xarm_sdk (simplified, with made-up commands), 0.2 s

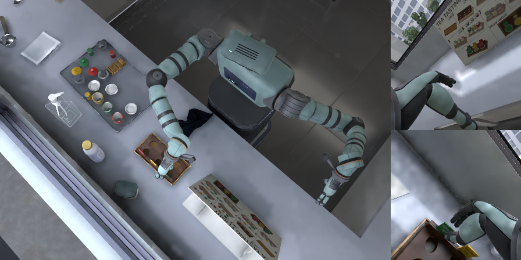R 637 25 80, 5 -1 -100, 100 0 5, 21, tips 13 23 105, 18 56 106, 4 56 105. L 253 563 145, 0 -1 -100, -94 -34 0, 81, tips 13 10 103, 18 -89 104, 3 -89 105. Base. Camera 781 306 1479, -26 -22 -94, -68 73 2
right.set_servo_cartesian([637.2, 25.4, 79.8, 176.9, 0.7, 89.7])
right.set_gripper_position(220)
right.move_thumb(12.6, 22.7, 105.0)
right.move_index(18.0, 56.1, 105.7)
right.move_middle(3.8, 56.1, 105.3)
left.set_servo_cartesian([253.0, 563.4, 144.5, -179.9, -0.4, -70.2])
left.set_gripper_position(850)
left.move_thumb(12.7, 10.3, 103.3)
left.move_index(17.8, -89.0, 104.3)
left.move_middle(3.5, -89.5, 105.3)
base.move(0.0, 0.0, 0.0)

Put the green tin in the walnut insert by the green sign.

right.set_servo_cartesian([636.8, 24.1, 98.1, 176.9, 0.8, 89.7])
right.set_gripper_position(212)
right.move_thumb(12.6, 23.7, 105.0)
right.move_index(18.0, 55.1, 105.7)
right.move_middle(3.8, 55.1, 105.3)
left.set_servo_cartesian([252.8, 563.4, 144.5, -179.9, -0.4, -70.2])
base.move(0.0, 0.1, 0.0)
